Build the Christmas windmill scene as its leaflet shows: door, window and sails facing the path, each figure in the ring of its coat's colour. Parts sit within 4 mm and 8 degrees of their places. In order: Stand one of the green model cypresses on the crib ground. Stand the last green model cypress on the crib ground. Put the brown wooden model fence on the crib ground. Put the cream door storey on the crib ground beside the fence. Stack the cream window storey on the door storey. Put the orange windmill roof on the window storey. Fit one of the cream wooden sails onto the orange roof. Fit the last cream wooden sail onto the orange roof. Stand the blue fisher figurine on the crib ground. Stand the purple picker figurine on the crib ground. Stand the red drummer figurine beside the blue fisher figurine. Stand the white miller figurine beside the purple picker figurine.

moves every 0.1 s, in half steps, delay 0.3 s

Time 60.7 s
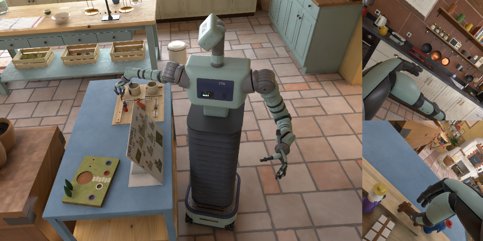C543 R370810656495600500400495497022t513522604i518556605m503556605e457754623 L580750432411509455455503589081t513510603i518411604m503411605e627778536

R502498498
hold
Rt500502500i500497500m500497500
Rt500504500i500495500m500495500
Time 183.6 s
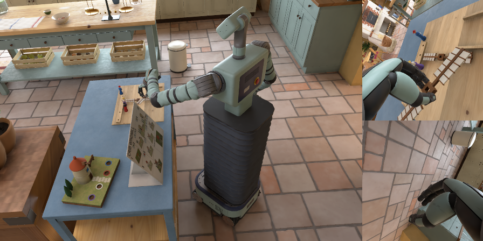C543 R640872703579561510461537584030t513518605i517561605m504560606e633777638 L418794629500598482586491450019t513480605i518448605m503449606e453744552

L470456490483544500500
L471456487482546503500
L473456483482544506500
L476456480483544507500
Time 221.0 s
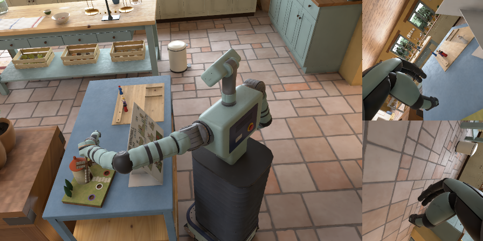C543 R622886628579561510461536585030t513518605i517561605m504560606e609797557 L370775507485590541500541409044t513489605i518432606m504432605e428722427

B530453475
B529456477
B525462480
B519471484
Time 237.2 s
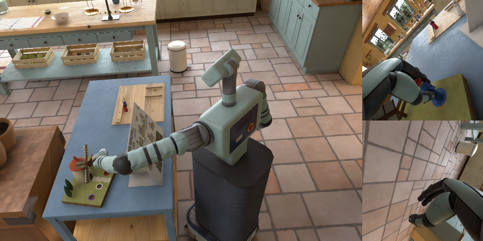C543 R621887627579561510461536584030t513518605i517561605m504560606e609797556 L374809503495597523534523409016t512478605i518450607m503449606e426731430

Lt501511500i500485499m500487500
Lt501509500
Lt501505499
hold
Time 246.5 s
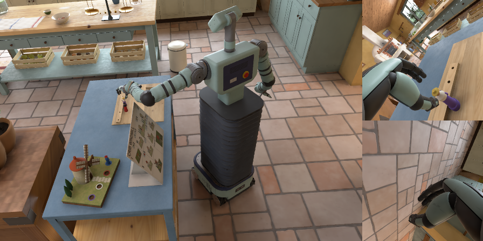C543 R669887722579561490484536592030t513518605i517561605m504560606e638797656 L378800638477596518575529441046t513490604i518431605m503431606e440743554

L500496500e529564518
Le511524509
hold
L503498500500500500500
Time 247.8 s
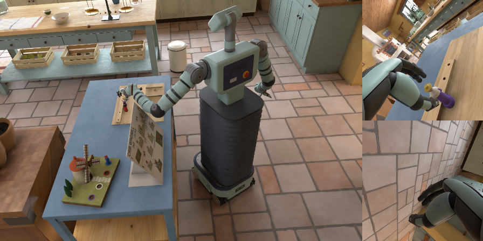C543 R669887722579561490484536592030t513518605i517561605m504560606e638797656 L378808639477596518575529441046t513490604i518431605m503431606e451771559

hold
Lt500497500i500502500m500503500
Lt500495500i500505500m500505500
Lt500495500m500505500
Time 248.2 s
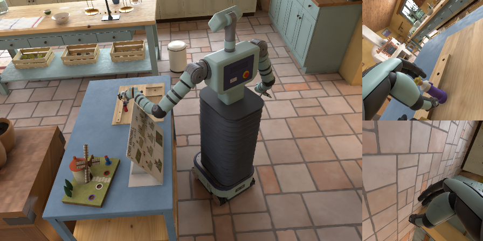C543 R669887722579561490484536592030t513518605i517561605m504560606e638797656 L378812639477596518575529441046t513490604i518431605m503431606e451772559

Lt500495500i500505500m500506500
Lt500496500i500505500m500506500
Lt500496500i500506500m500506500
Lt500496500i500506500m500506500
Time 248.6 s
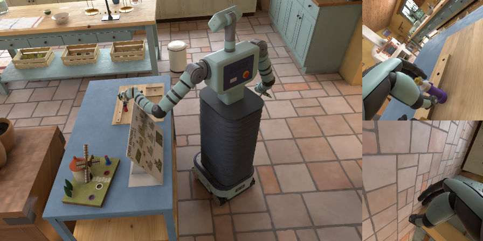C543 R669887722579561490484536592030t513518605i517561605m504560606e638797656 L378812639477596518575529441037t513486604i518436605m503436606e451772559

Lt499496500i500506500m500506500
Lt499496500i500506500m500506500
Lt500496500i500506500m500506500
Lt500496500i500506500m500506500
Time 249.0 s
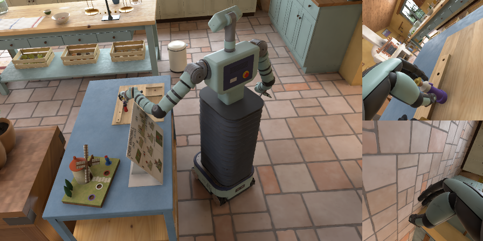C543 R669887722579561490484536592030t513518605i517561605m504560606e638797656 L378812639477596518575529441025t513481604i518443606m503444606e451772559

Lt501500500i500503500m500506500
Lt500501500i500500499m500506500
Lm500507499
Lt500497499i499503499m500501499
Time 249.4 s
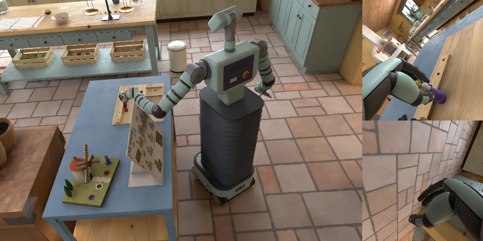C543 R669887722579561490484536592030t513518605i517561605m504560606e638797656 L378812639477596518575529441017t513478605i518448606m503450606e451772559

Lt500492498i499506499m500501498
Lt500491498m500500499
Lt500491498m500502499
Li500505499
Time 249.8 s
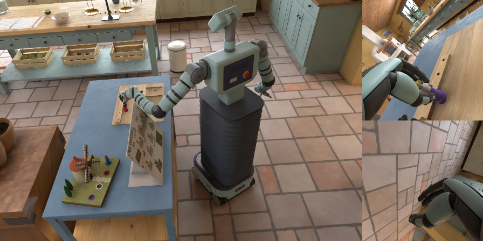C543 R669887722579561490484536592030t513518605i517561605m504560606e638797656 L378812639477596518575529441015t513479604i518449605m503454606e451772559

hold
Lm501503499
hold
L501482498
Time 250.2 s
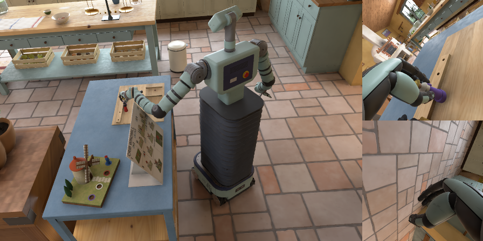C543 R669887722579561490484536592030t513518605i517561605m504560606e638797656 L378812639477596518575529441013t513477604i518450605m503453606e451772559

L503464497
L509442492500502500500m500504498
L517422485i499505498
L528414474500504500500t500491498
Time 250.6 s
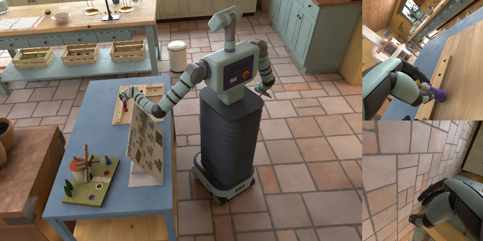C543 R669887722579561490484536592030t513518605i517561605m504560606e638797656 L378809639477596518575529441012t513477604i518451605m504453606e451771559

L539412464502508501500t500490498i499506498
L542416457502508501500m500504498
L543422450500508500500
L544426445500508500500e529450439
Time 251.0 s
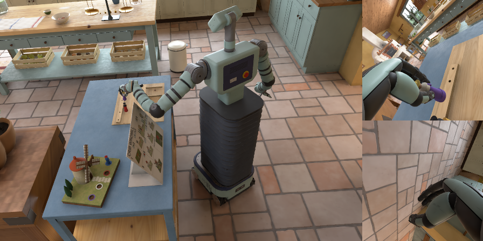C543 R669887722579561490484536592030t513518605i517561605m504560606e638797656 L384791633477595520573530438011t513476604i518452605m503453605e451760548

L543430440500508500500m501505498e539462442
L540434432498508499500
L533438427498506499500
L527444422
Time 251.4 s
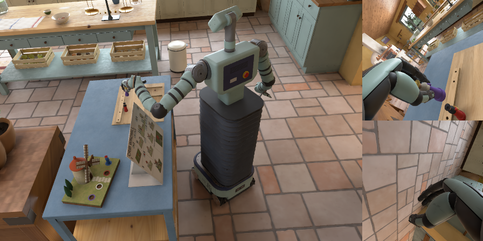C543 R669887722579561490484536592030t513518605i517561605m504560606e638797656 L393774621477595521569531434011t513476604i517452605m503453605e457750534

L521452414500502497500
L506462407498500496500
L491472406497496497500
L474486407497492497500
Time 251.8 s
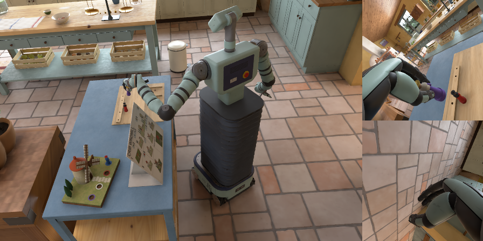C543 R669887722579561490484536592030t513518605i517561605m504560606e638797656 L400763603479595522567530432011t513476604i517452605m503453606e469744523

L459500411497488497500
L452510423497488497500
L450518434495488496500e493508505
L458518453497488497500e488510508
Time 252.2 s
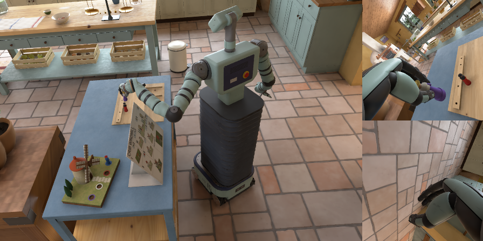C543 R669887722579561490484536592030t513518605i517561605m504560606e638797656 L394760583480596519571528435011t513476604i517452605m503453606e476743518

L470514473498490499500
L484506487
hold
hold
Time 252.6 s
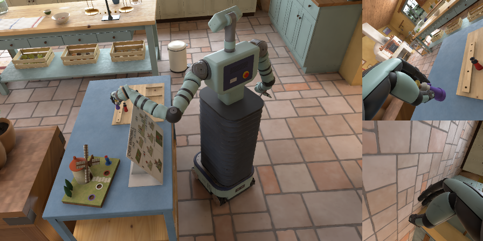C543 R669887722579561490484536592030t513518605i517561605m504560606e638797656 L386763572481597516576525440011t513476604i517452605m503453606e475744520

hold
hold
hold
L500496503
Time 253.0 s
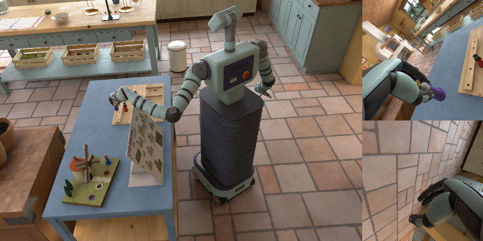C543 R669887722579561490484536592030t513518605i517561605m504560606e638797656 L385764571481597516577525441011t513476604i517452605m503453606e474744520

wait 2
L500498503
B497505504
Lt499491497i500505498m500504498 B490514510
B483524517
B477533524
B472541530
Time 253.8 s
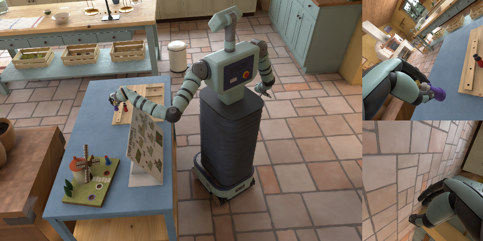C543 R668888722579561490484537592030t513518605i517561605m504560606e637797656 L385764570480597515577525441011t513476604i517452605m503453606e474744519

B467546534
B465549536
B465550537
B466548536
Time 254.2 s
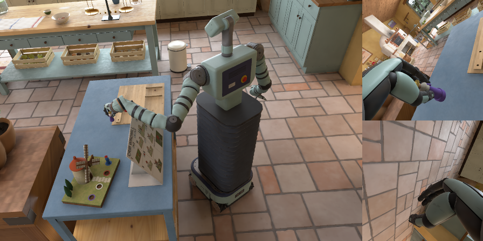C543 R653887713579561495477537590030t513518605i517561605m504560606e628797645 L381764542479597514581525447010t512476604i518453605m503453606e474744497

B469544533
B473538528
B479530522
B486520515
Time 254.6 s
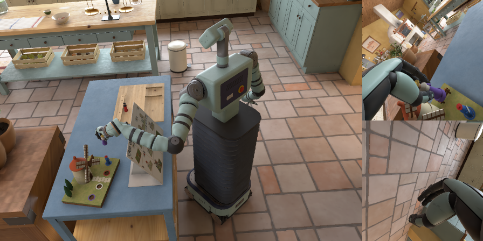C543 R632887698579561505467536587030t513518605i517561605m504560606e614797628 L380765496478597512586525456010t512476604i518453605m503453606e478744463

B493510507
L501492514497500500500
hold
hold
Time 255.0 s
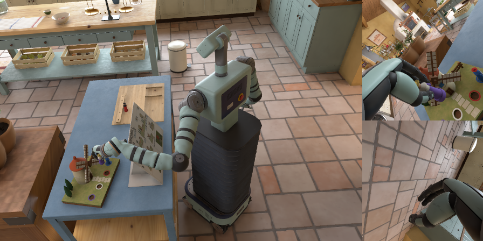C543 R619886687579561510461536585030t513518605i517561605m504560606e606797617 L383765468477597511589525463010t512476604i518453605m503453606e483744442

hold
hold
hold
hold
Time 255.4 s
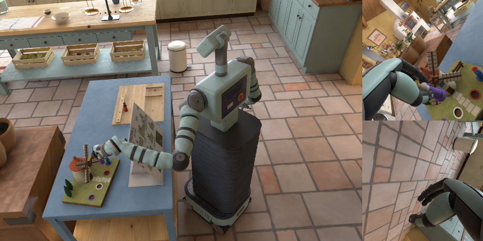C543 R619888688579561510461537584030t513518605i517561605m504560606e606797616 L383764469477597509589525463010t512476604i518453605m503453606e483744441

hold
E501500
E513497
E539493
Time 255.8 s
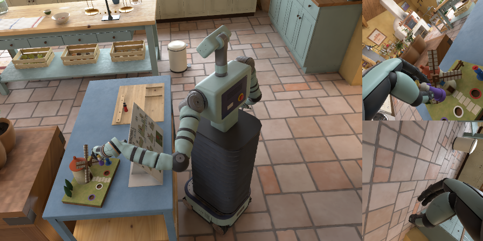C543 R619887687579561510461536585030t513518605i517561605m504560606e606797616 L383764468477597510589525463010t512476604i518453605m503453606e483744441

E572487
E599483
E612480
E607481
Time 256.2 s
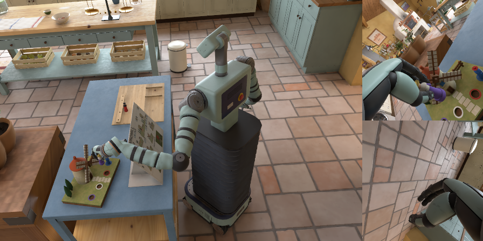C543 R619887687579561510461536585030t513518605i517561605m504560606e606797616 L383764468477597510589525463010t512476604i518453605m503453606e483744441

E583486
E549492
hold
hold
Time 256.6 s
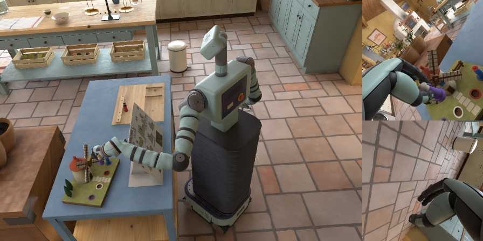C543 R619887687579561510461536585030t513518605i517561605m504560606e606797616 L383764468477597510589525463010t512476604i518453605m503453606e483744441

hold
hold
hold
hold
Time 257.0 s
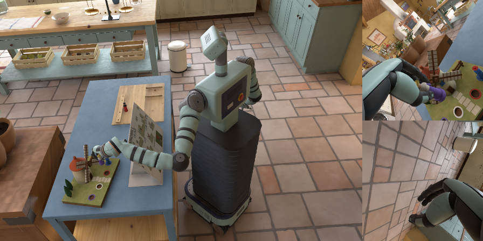C543 R619887687579561510461536585030t513518605i517561605m504560606e606797616 L383764468477597510589525463010t512476604i518453605m503453606e483744441

Le502494498
Le504470492
Le507448488
Le509442488
Le506446492
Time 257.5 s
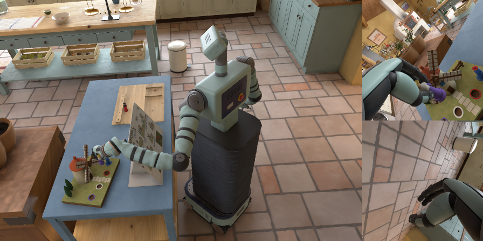C543 R619887687579561510461536585030t513518605i517561605m504560606e606797616 L383764468477597510589525463010t512476604i518453605m503453606e483743441

Lt501492498i499505498m501505498
hold
hold
L499506490e502522502
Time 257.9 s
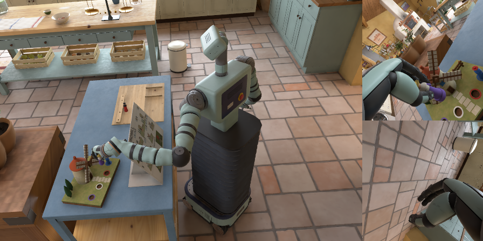C543 R619887687579561510461536585030t513518605i517561605m504560606e606796616 L383764468477597510589525463010t512476604i518453605m503453606e484731439

L495514474500502502500e498546506
L486520455502504504500e487570513
L475528443502504504500e477568519
L459538440500498504500e467542518
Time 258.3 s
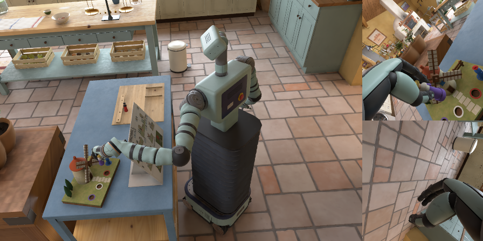C543 R619887687579561510461536585030t513518605i517561605m504560606e606797616 L383765467477597510589525463010t513476604i517453604m503453606e484733439

L449546445500490502500e455528520
L448558461498482498500
L451568478494476494500
L457574488494474492500
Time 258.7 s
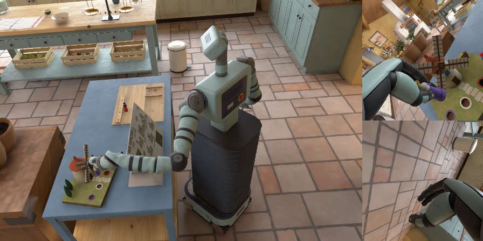C543 R619887687579561510461536585030t513518605i517561605m504560606e606797616 L377772455475596511588528462010t513476604i517453604m503453606e479746443

L462578492496476492500
L472572497496484494500
L482560499496490496500
L492542502
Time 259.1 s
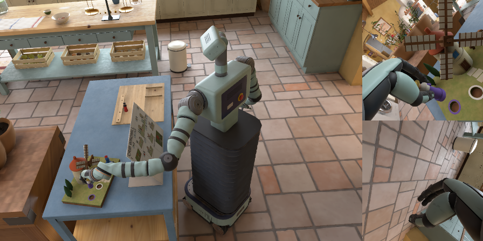C543 R619887687579561510461536585030t513518605i517561605m504560606e606797616 L366788448478597507594523476010t513476604i517453604m503453606e469751448

L500526502
L502510502
hold
hold
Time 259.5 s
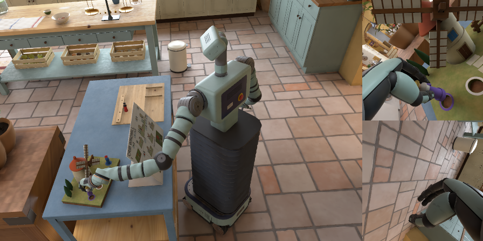C543 R619887687579561510461536585030t513518605i517561605m504560606e606797616 L361803448481598503597519483010t513476604i517453604m503453606e463757453

hold
hold
L502496500
L502496498
hold
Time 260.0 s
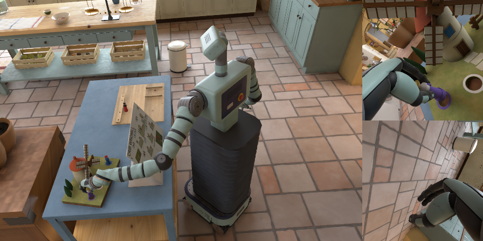C543 R619887687579561510461536585030t513518605i517561605m504560606e606797616 L361804448481598503597519483010t513476604i517453604m503453606e463757454

hold
hold
L500496502498500498500
L500498502494500494500
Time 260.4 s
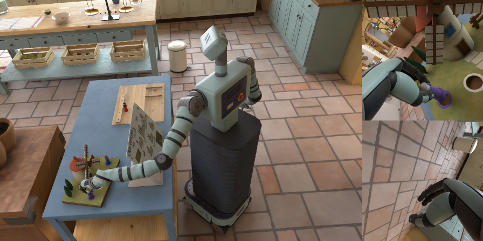C543 R619887687579561510461536585030t513518605i517561605m504560606e606797616 L362804447481598503597519483010t513476604i517453604m503453606e463757454

L500502504490500492500
L500504504490500492500
L500502504492500492500
L500500502492500494500
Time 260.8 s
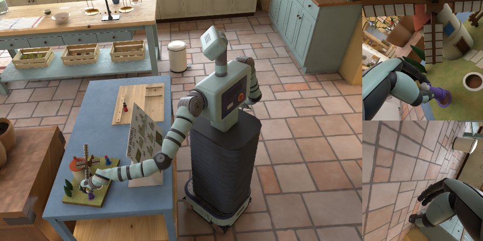C543 R619887687579561510461536585030t513518605i517561605m504560606e606797616 L361805447485599499597515483010t513476604i517453604m503453606e461755454

L500504502
L500508502
L502510502t499491498
L502510502
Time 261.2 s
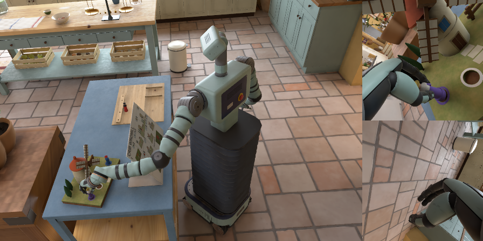C543 R619887687579561510461536585030t513518605i517561605m504560606e606797616 L361807447489599494598509482010t513476604i517453604m503453606e459754454

L500506502
hold
hold
L502494500
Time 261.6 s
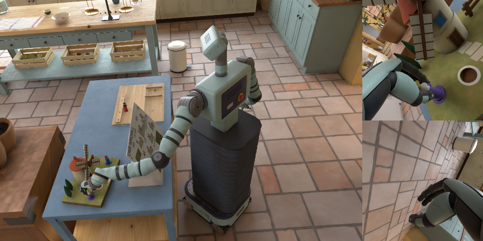C543 R619887687579561510461536585030t513518605i517561605m504560606e606797616 L361810448489599494598509482011t512476604i517453604m503453606e459756455

Lt500493499i500503499m500504499
Lt500498500i500501500m500501500
L502496502t500501500i500499500m500499500
Lt500501500i500499500
Lt500502500i500498500m500498500
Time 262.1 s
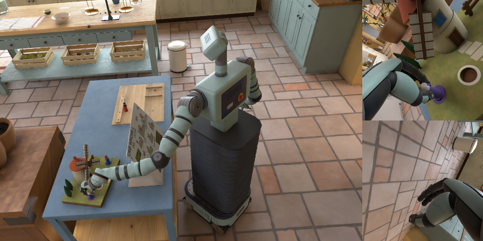C543 R619887687579561510461536585030t513518605i517561605m504560606e606797616 L361810447489599494598509482011t512476604i517453604m503453606e459756455

Lt500502500i500497500m500497500
Lt500506499i500492500m500492499
Lt501510500i500484500m501486499
Lt501511500i499479500m501480498
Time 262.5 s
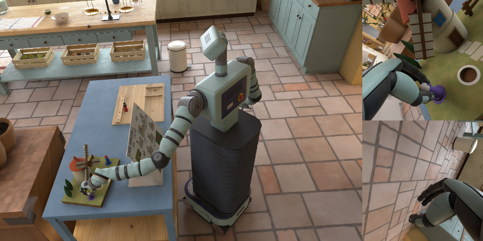C543 R619887687579561510461536585030t513518605i517561605m504560606e606797616 L361810448489599494598509482014t512478605i518452605m503451606e459756455

Lt501507500i499481499m501482497
Lt500502500i499486499m501487498
Li500499500m500498500
Li501505501m500505502
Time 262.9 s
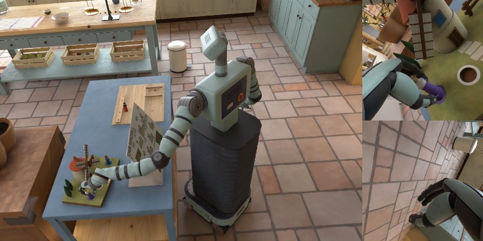C543 R619887687579561510461536585030t513518605i517561605m504560606e606797616 L361810448489599494598509482041t513488604i518434605m503434605e459756455

Li501507501
Lm500505501
hold
Li500501500
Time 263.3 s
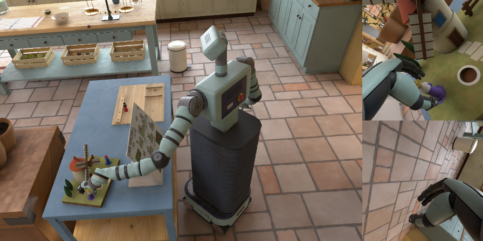C543 R619887687579561510461536585030t513518605i517561605m504560606e606797616 L361810448489599494598509482047t513488604i517429605m504429604e459756455

hold
hold
L502478502
L500458502
